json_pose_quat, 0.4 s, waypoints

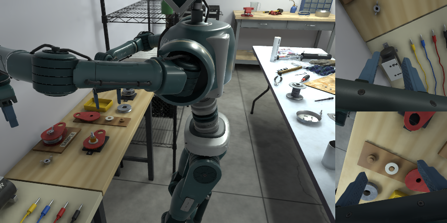R 425 -110 123, 1 1 -100, 77 63 2, 92. L 560 299 266, 0 0 -100, -80 60 0, 41. Base. Camera -27 864 669, 15 -86 -49, -98 -17 0
{"right": {"position": [0.425, -0.110, 0.123], "rotation": [0.005, 0.429, 0.903, 0.007], "gripper": 0.092}, "left": {"position": [0.560, 0.299, 0.266], "rotation": [0.002, 0.448, -0.894, 0.000], "gripper": 0.041}, "base": [0.000, 0.000, 0.000]}

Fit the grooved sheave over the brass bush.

{"right": {"position": [0.414, -0.248, 0.115], "rotation": [0.004, 0.429, 0.903, 0.004]}}
